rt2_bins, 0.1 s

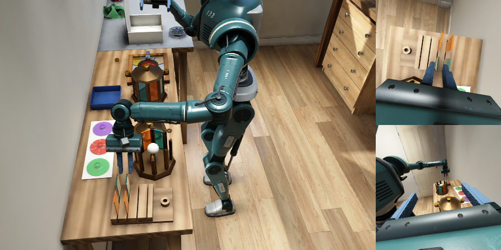R 347 -159 388, 3 100 -7, 100 -3 8, 110. L 451 586 159, 3 40 -91, 100 -7 1, 20. Base. Camera 286 1304 1033, -4 -73 -69, -100 6 0

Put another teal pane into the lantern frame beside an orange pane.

0 128 128 128 128 128 128 0 128 128 124 128 129 129 208 128 128 128
